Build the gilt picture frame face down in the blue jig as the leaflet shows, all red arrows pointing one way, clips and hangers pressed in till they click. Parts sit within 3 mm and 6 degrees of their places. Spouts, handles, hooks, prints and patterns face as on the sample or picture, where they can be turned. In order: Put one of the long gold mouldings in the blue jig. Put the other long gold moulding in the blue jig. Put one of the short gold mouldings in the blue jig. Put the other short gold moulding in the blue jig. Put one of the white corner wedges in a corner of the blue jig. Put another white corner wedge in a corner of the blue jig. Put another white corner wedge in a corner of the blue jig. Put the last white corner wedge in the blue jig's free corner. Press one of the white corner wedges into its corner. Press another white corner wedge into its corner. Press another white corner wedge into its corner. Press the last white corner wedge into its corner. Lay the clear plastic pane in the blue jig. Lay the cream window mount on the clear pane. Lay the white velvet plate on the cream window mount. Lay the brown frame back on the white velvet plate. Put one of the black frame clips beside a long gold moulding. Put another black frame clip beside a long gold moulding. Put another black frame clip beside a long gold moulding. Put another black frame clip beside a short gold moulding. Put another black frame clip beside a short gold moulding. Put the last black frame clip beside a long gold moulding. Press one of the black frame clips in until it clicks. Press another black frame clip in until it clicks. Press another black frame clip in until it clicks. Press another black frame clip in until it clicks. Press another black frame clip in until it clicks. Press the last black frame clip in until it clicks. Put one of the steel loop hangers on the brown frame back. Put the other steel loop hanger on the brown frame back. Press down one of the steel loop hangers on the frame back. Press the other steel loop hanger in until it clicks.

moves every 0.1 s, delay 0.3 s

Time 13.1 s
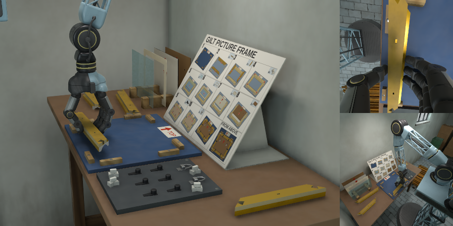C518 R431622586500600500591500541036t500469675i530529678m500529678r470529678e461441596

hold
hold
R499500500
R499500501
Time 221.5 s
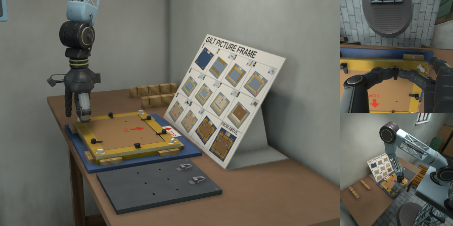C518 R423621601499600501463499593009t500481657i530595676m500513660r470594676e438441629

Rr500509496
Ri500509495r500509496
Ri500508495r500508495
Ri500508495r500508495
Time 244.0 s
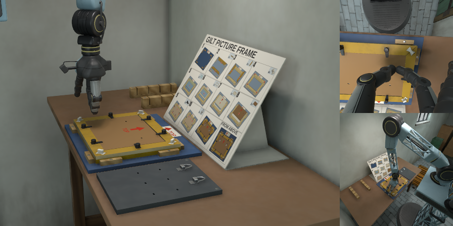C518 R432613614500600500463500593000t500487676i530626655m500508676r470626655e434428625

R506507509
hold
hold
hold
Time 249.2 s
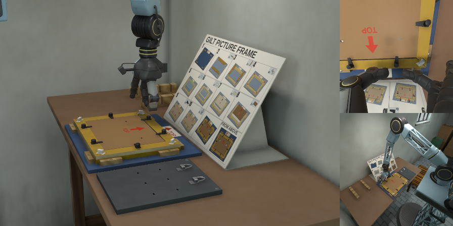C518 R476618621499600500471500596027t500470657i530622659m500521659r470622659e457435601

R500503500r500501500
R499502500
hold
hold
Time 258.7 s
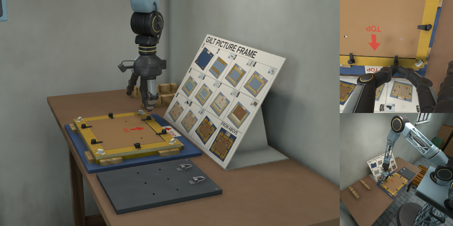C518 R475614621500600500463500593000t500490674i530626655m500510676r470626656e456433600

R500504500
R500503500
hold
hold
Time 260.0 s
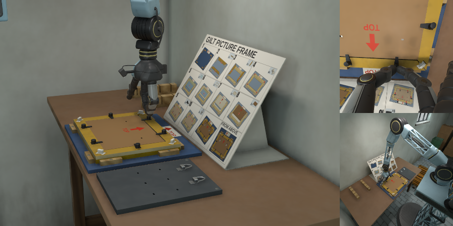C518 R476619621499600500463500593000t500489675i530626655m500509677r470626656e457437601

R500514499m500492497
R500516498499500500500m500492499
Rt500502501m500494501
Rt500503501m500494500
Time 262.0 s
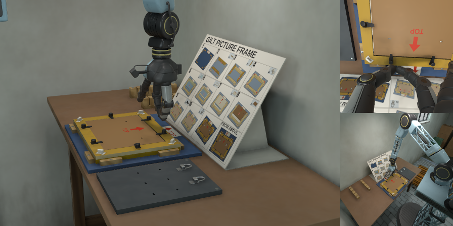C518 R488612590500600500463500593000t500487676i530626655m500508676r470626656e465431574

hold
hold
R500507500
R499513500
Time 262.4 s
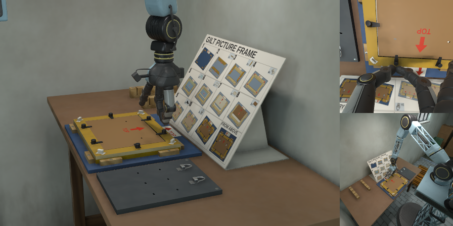C518 R489614587500600500463500593000t500487676i530626655m500508676r470626656e466432572

R499515500
R500512501
R499508500
R500506500
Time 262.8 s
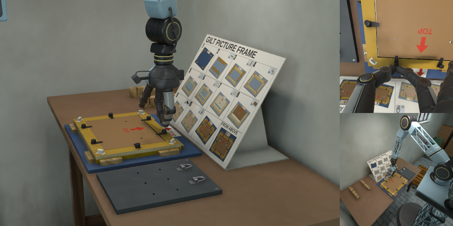C518 R489616587500600500463500593000t500487676i530626655m500508676r470626656e467434573

R500507500
R500511500m500497499
R500513499m500496499
R501515499m500495501
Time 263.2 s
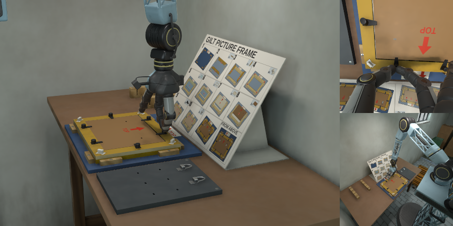C518 R489620587500600500463500593000t500487676i530626655m500508676r470626656e468437574

R501515499t500504499m500494501
Rt500507499m500494501
Rt500510498
Rt500512497
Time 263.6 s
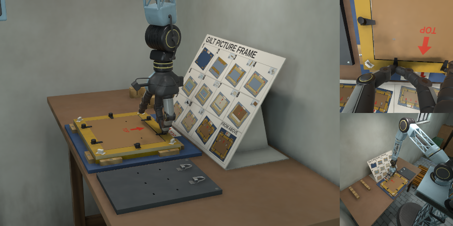C518 R489621588500600500463500593000t500487675i530626655m500507673r470626656e469439574

R501513498t500513496
R501505498t500514495
R499495497
R492486487t500500499m500497501
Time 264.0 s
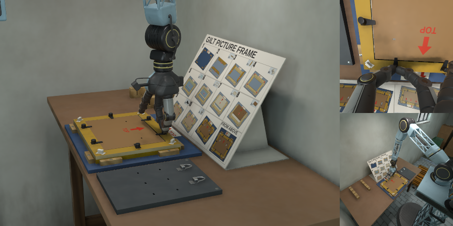C518 R489621588500600500463500593000t500488676i530626655m500507674r470626656e468439574

R482479475m500497499
R474481461
R469489454
R469495452
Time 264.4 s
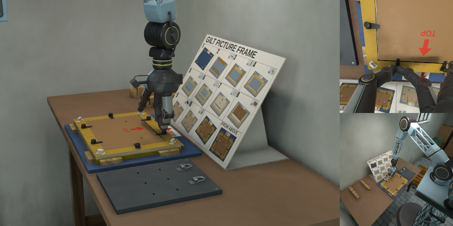C518 R487617584500600500463500593000t500489676i530626655m500508676r470626656e467436573

R471496456
R478501467
R486506479
R495507491
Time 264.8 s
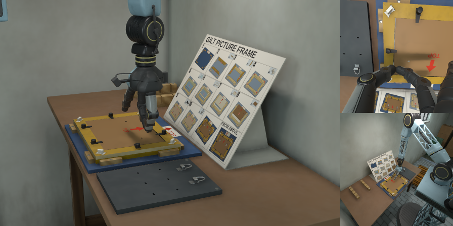C518 R476612566500600500463500593000t500487676i530626655m500508676r470626656e465428565

hold
hold
hold
R500500501
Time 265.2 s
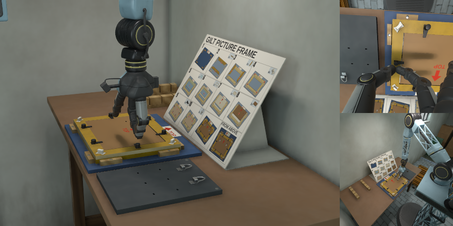C518 R471614558500600500463500593000t500487676i530626655m500508676r470626656e466429562

hold
hold
R499500501
hold
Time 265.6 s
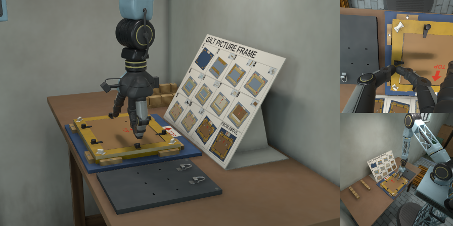C518 R470614558500600500463500593000t500487676i530626655m500508676r470626656e466429562

hold
hold
R500507499
R500513499
R500515500
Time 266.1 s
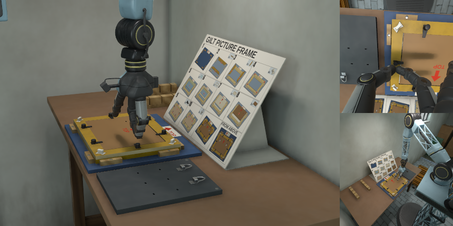C518 R470614559500600500463500593000t500487676i530626655m500508676r470626656e466429563

R501512500
R500508500
R500506499
R500507499
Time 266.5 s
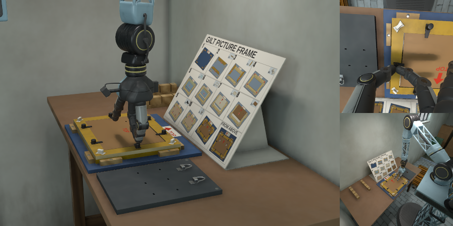C518 R470618558499600500463500593000t500487676i530626655m500508676r470626656e468433564

R500510499m500497500
R500513499m500496501
R500516499t500504498m500494500
Rt500507498
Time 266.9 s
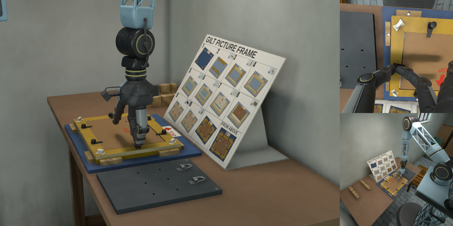C518 R470620559500600500463500593000t500487676i530626655m500507675r470626656e469435564

Rt500509497m500494500
Rt500512497
R500515498t500514496
R500513498t500511497m500495500
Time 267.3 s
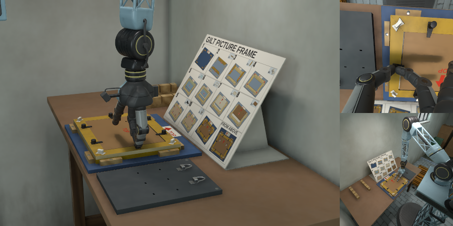C518 R470621559500600500463500593000t500487675i530626655m500506673r470626656e469436565

R500502499500501500500t500480499i500498502m500531502r500499501
R501491498500504500500t500469491m500532495
R507486491500518500500t500474486m500524489
R513484483500533500500t500487484m500505486
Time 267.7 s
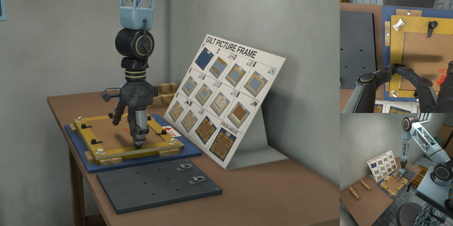C518 R470621559500600500463500593000t500489675i530626655m500508673r470626656e469436565

R519493477500544500500t500499489m500495491
R521501476501547500500t500503494m500492496
R521505477501548500500t500503498m500497499
R520504476501548500500t500502501m500496500
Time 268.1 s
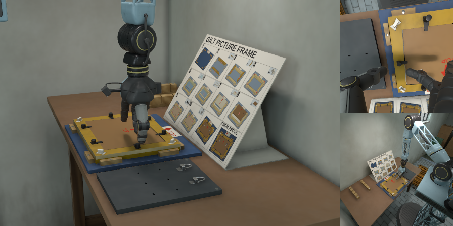C518 R473616555500600500486500599046t500465663i530625657m500534664r470625657e468431558

R521504476500548500500t500495506m500496499r500499501
R522504477500547500500t500505499i500497503m500486495r500495504
R521504477500547500500t500503499i500500499m500499499r500499500
R520504476500548500500t500508497i500498501m500495499r500497502
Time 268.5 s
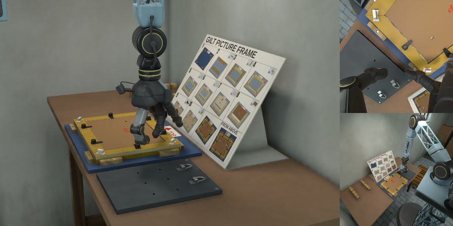C518 R482617546500600500552500586037t500468656i530625657m500528660r470625657e469433545

R520504476500548499500t500502500i500502498m500506503r500503497
R521504477500547499500r500503498
R521504478500547499500
R521504477500547500500
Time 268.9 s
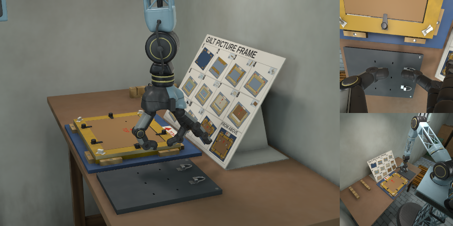C518 R490619536500600500594500533027t500471657i530623658m500522658r470622659e470436539

R521505477500547500500
R521505477500547500500
R520505477500546499500
R519506479500543499500e506515512
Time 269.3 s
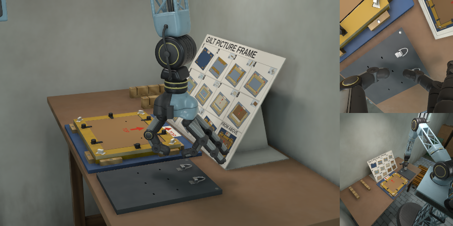C518 R499621527500600500594500466030t500472658i530625657m500526660r470625656e472439537

R514511485500532499500
R509514492500519500500
R503511496499508500500
hold
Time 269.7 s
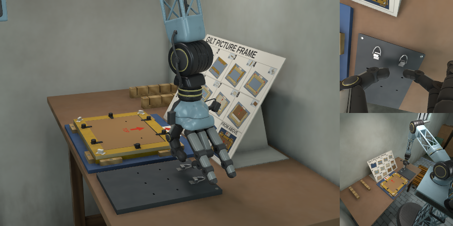C518 R507623517500600500553500415031t500472658i530625657m500526660r470625657e474445541

hold
hold
R499507500
R499514500
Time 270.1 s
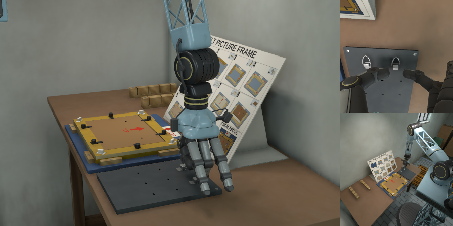C518 R510627515500600500537500407031t500472658i530625657m500526660r470625657e476450543

R499516500501500500500
R500513500
hold
R500503500
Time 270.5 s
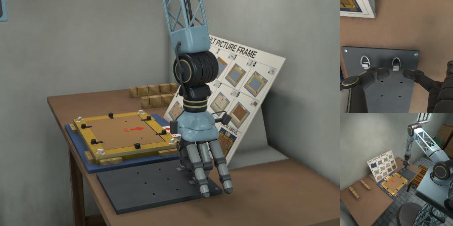C518 R510630515500600500538500407031t500472658i530625657m500526660r470625657e477453542

hold
hold
hold
hold
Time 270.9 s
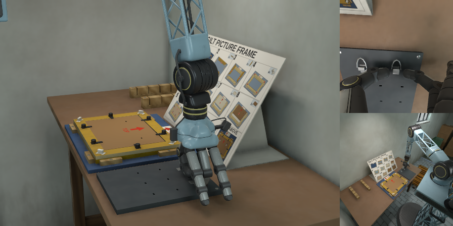C518 R510633515500600501538501407031t500472658i530625657m500526660r470625657e477455540

Rt500504500m500496500
Rt500506500m500495500
Rm500495500
Rm500495500
Rt500502500m500495500
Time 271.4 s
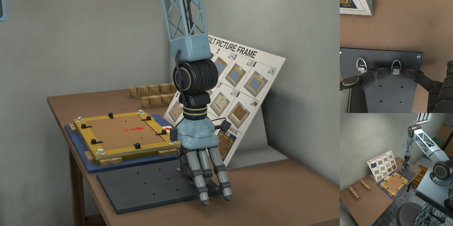C518 R510633515500600501538501407027t500473658i530625657m500524660r470625657e477455540

Rt500503500m500495500
Rt500503500m500495500
Rt500504500m500495500
Rt500500499m500497498r500499501
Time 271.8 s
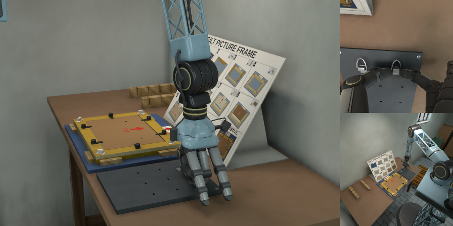C518 R510633515500600501538501407017t500478658i530625657m500518660r470625657e477455540

Rt500503497i500495505m500493495r500496503
Rt500506496i500493506m500488493r500493506
Rt500508496i500493506r500493506
R500495500i500492506m500488495r500492506
R500486500t500508496i500492506r500492506
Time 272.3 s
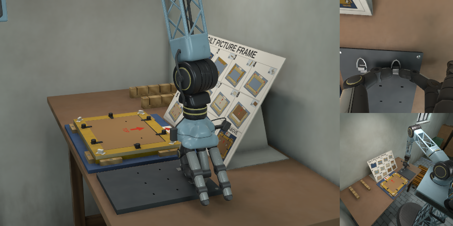C518 R510633515500600501538501407013t500479658i530624658m500515660r470624658e477455540

R497479504t500507497i500492506m500490495r500492506
R492477512t500505498i500492505m500494497r500492505
R484481526t500504499i500492505m500495498r500492505
R476488541i500493504r500494504
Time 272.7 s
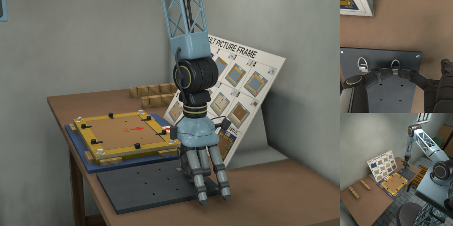C518 R510631515500600501538501407011t500480657i530614666m500514660r470614666e477453540

R469493552t500504498i500493504m500494497r500493504
R466495555500500501500i500494503m500494497r500496502
R466495556i500495502
R467496556501500501500i500496502r500498501
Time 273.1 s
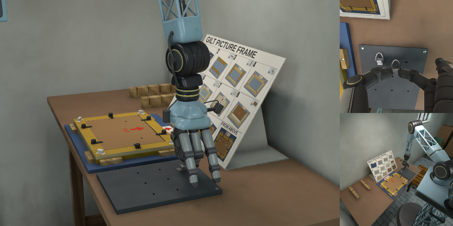C518 R504623525500600501538500407011t500480658i530605672m500514660r470605672e474444545

R467496555i500496502r500497501
R467496554501501501500
R467496554r500497501
R468496553r500497501
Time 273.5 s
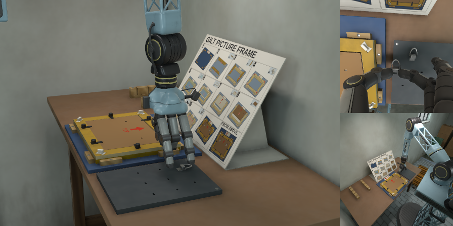C518 R490621547500600501538501407011t500480658i530598675m500514660r470601674e471438554

R473500544i500499500
R482507530
R491510515
R497506506
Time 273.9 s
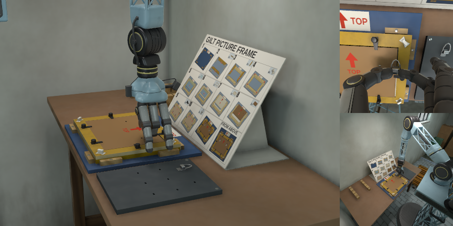C518 R476620569499600501537501407011t500480658i530595676m500514660r470596676e469435563

hold
hold
hold
hold
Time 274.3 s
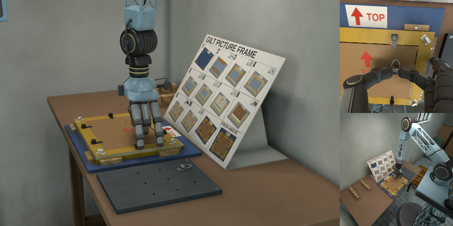C518 R471622578499600501537501407011t500480658i530594676m500514660r470595676e469437567

hold
R500500499
hold
hold
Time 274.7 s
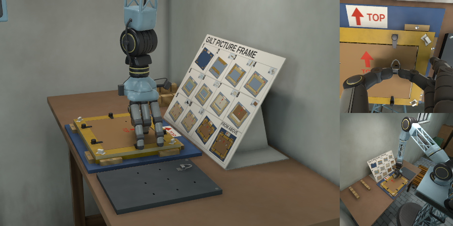C518 R471622578499600501537502407011t500480658i530594676m500514660r470595676e469437566

hold
Ri500507497m500495498r500507497
Ri500509496r500509496
Ri500509496r500509495
Ri500508495r500508495
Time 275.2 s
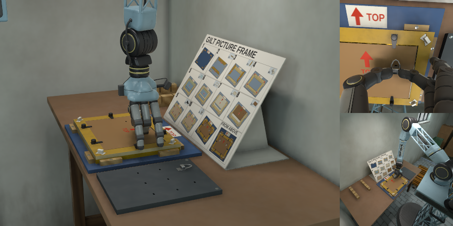C518 R471622577499600501537502407011t500480658i530594676m500514660r470595676e470437566

Ri500508495r500508495
Ri500508495r500508495
Ri500508495r500508495
Ri500508494m500494497r500508494
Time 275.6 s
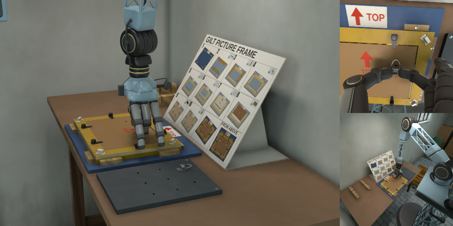C518 R471622577499600501537502407011t500480658i530605672m500514660r470605671e470437566

hold
hold
R500505499
R500511499
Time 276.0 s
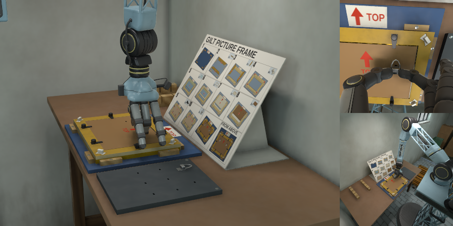C518 R471622577499600501537502407011t500480658i530615665m500514660r470615665e470437566

R500512499
R500509500
R500504501
Ri500507494r500505496
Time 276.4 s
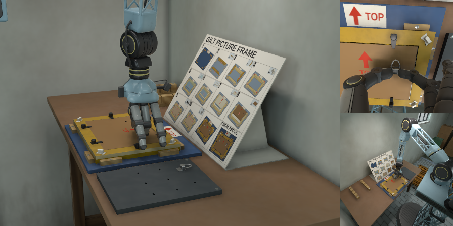C518 R471624577499600501537501407011t500480658i530618662m500514660r470618662e471440565

hold
hold
Rt500503499m500496498
R500499499t500501499i500499501m500498499r500499501
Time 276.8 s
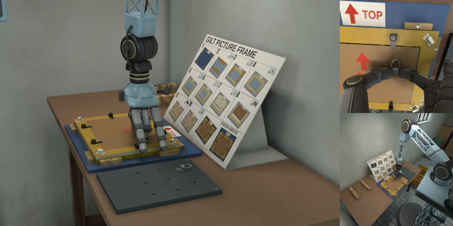C518 R471626577499600501537502407011t500480658i530619661m500514660r470619661e472442564

Rt500499500i500497503m500501500r500498502
hold
Rt500499500m500501500r500499501
Rt500499500m500501500
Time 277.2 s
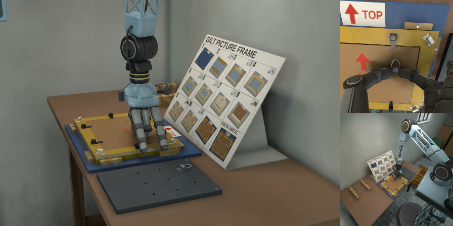C518 R471626577499600501537502407011t500480658i530624657m500514660r470622659e472442564

Rt500496500m500503500
R500498500t500492501i500501499m500508500r500501499
R500489499t500490500i500502498m500510500r500502498
R503481495t500494500r500503498
R514483480t500499500i500502498
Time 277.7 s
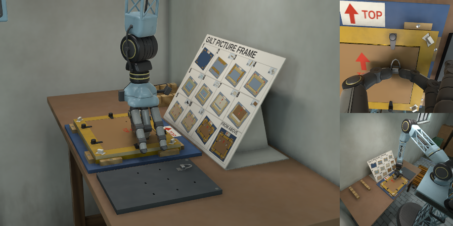C518 R471626577499600501537502407015t500478658i530621660m500516660r470621660e472442564

R526492463500499500500r500502499
R535499452500498500500
R536503449t500501500i500501499
R536504449499499500500r500501499
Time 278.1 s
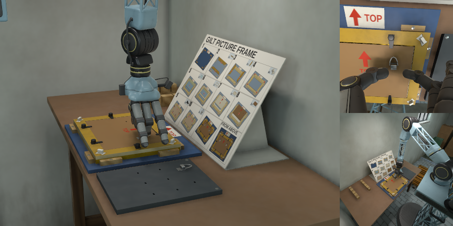C518 R473621574499600501537501407032t500470658i530623658m500526660r470624658e469436565

R536504449499499500500
R536504450499499499500
R532506453499499499500e507515488
R523510467499499499500e507517491
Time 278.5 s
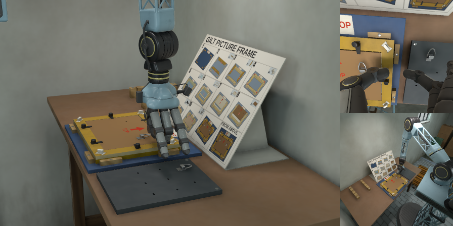C518 R488621554499600501539502408031t500471658i530624657m500526660r470623659e471438558

R513514484
R504511495
R501504498
hold
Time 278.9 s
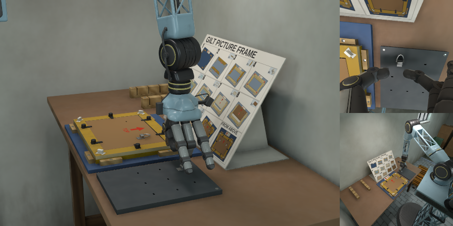C518 R501624536499600501540501409031t500472658i530625657m500526660r470623659e474444554

hold
hold
hold
R499507500500503500500
